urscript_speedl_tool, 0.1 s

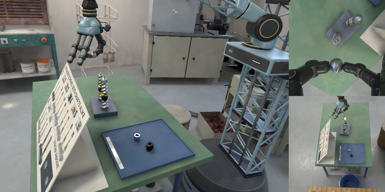R -225 281 925, 1 100 0, -48 0 -88, 25, tips 0 -26 158, 30 112 167, 0 22 160, -30 110 169. Camera 532, 3 46 89, 100 -6 0

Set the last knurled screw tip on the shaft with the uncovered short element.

speedl(in_tool([0.024, -0.002, 0.147, -0.05, 0.03, -0.29]), a=5)
rq_move(239)
set_thumb([0.000, 0.000, 0.000])
set_index([0.000, 0.000, 0.000])
set_middle([0.000, 0.000, 0.000])
set_ring([0.000, 0.000, 0.000])
